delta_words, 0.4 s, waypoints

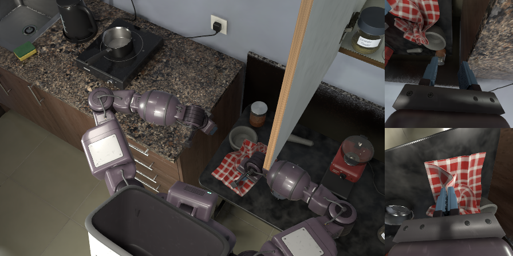R 148 1539 724, -22 96 15, -78 -27 57, 2. L 1 1367 865, 30 90 30, -71 0 71, 45. Camera 2383, -4 85 53, 100 5 0

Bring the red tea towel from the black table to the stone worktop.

R right 39 up 10 near 14 tipaway 5 tipleft 8 close 2 L right 16 down 63 near 35 tipnear 8 ccw 4 tipleft 8 open 5
